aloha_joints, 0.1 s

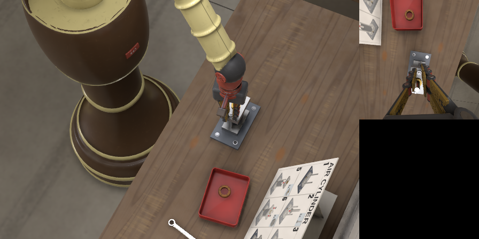R joints -1 26 38 85 0 31 -114, 604 14 139, 0 0 -100, -91 -42 0, 14. Torso joints 409. Camera 1104 -602 1767, -34 28 -90, 75 66 -8
[-0.020, 0.453, 0.664, 1.481, 0.006, 0.536, -1.989, 0.10, 0.409]

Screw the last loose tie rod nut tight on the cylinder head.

[-0.020, 0.445, 0.667, 1.490, 0.000, 0.531, -1.470, 0.22, 0.409]
